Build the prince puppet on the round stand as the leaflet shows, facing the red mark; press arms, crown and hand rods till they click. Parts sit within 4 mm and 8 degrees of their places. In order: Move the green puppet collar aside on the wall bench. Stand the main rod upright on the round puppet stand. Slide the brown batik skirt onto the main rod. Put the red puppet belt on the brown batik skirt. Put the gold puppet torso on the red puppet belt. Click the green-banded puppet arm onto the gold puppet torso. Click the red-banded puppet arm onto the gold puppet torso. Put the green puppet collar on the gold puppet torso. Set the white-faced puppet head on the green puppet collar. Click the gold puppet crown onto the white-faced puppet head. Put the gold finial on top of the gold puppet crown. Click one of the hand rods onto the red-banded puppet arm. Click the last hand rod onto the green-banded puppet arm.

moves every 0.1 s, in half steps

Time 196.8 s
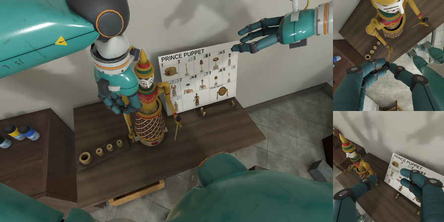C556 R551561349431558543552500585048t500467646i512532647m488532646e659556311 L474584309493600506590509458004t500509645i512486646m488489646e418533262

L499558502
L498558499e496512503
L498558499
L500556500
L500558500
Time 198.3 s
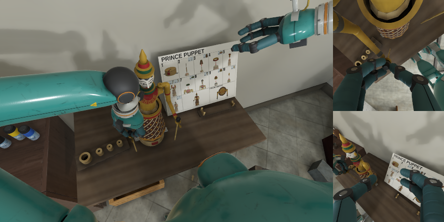C556 R551561349431558543552500585048t500467646i512532647m488532646e659556311 L474617310493600506590509458004t500509645i512486646m488489646e416544267

L498504495503500499500t500487494i500512495m500510496
L496508491508500497500t500482491i500516493m500514494
L494512490509500496500i500517492
L494512490509500496500t500481490m500515493
L496516491508500497500t500480489i500515494
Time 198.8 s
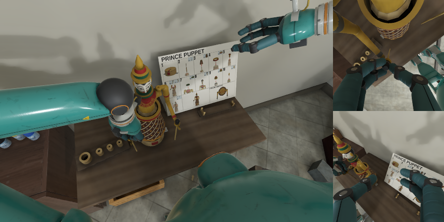C556 R551561349431558543552500585048t500467646i512532647m488532646e659556311 L473619308495599512591510459003t500508645i512487646m488490646e413545262

L497520494506500497500
L497522494505500496500
L497526496504500497500
L498522499503500499500
hold
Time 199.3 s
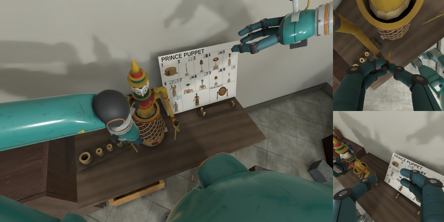C556 R551561349431558543552500585048t500467646i512532647m488532646e659556311 L472621306497598518591511459002t500507644i512486646m488490645e411547258

L500508504496500500500
L503500508493500501500
L503494508493500501500
L503490508495500502500
L502492505
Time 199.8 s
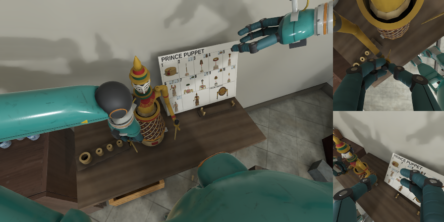C556 R551561349431558543552500585048t500467646i512532647m488532646e659556311 L472620307496599514591510459002t500507644i512486646m488489645e413546261

hold
hold
hold
hold
L503498504497500501500t500484492i500514495m500513495
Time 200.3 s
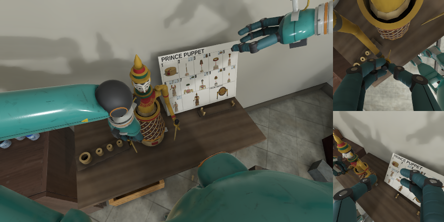C556 R551561349431558543552500585048t500467646i512532647m488532646e659556311 L472619307495599513591510459002t500507644i512486646m488489646e413546261

L503494506495500502500t500487494i500511496m500510496
L504492509492500503500t500490495i500509497m500508497
L504492509492500503500t500492497i500507498m500507498
L505490507494500503500t500493497i500506498m500506498
L502490505t500494497m500505498
